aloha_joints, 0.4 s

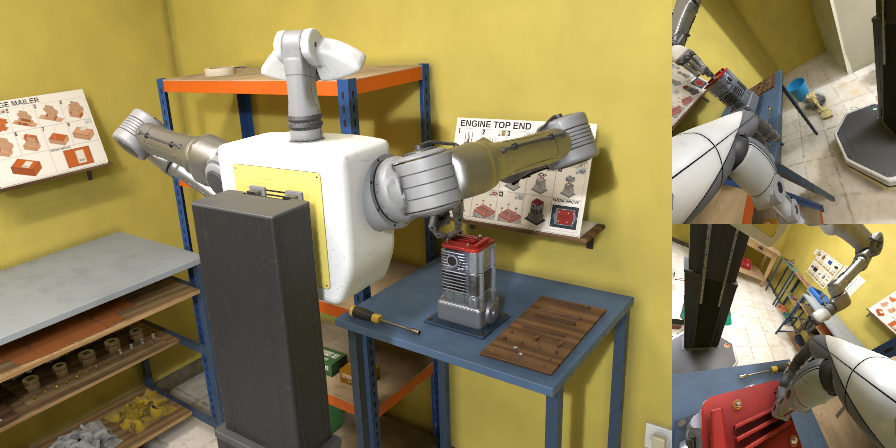R joints 86 38 -97 76 -41 65 84, 558 -3 242, 0 -1 -100, -67 75 0, 0, tips 18 42 122, 20 59 123, 7 49 67, -12 47 60. L joints 17 102 -67 141 81 -16 -36, 311 360 116, 0 0 -100, -30 95 0, 74, tips 9 10 133, 16 -112 134, 6 -47 81, -11 -43 72. Torso joints 873. Base. Camera -827 -788 817, 73 61 -31, 62 -78 -8
[0.298, 1.783, -1.170, 2.465, 1.410, -0.275, -0.627, 0.71, 0.009, 0.010, 0.133, 0.016, -0.112, 0.134, 0.006, -0.047, 0.081, -0.011, -0.043, 0.072, 1.505, 0.660, -1.695, 1.331, -0.711, 1.139, 1.475, 0.00, 0.018, 0.042, 0.122, 0.020, 0.059, 0.123, 0.007, 0.049, 0.067, -0.012, 0.047, 0.060, 0.873, 0.000, 0.000, 0.000]

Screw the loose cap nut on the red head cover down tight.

[0.299, 1.784, -1.170, 2.466, 1.413, -0.276, -0.629, 0.71, 0.009, 0.010, 0.133, 0.017, -0.113, 0.134, 0.006, -0.047, 0.081, -0.011, -0.043, 0.072, 1.503, 0.770, -1.729, 1.503, -0.744, 0.828, 1.820, 0.00, 0.020, 0.063, 0.112, 0.023, 0.040, 0.111, 0.007, 0.048, 0.068, -0.011, 0.046, 0.061, 0.873, 0.000, 0.000, 0.000]
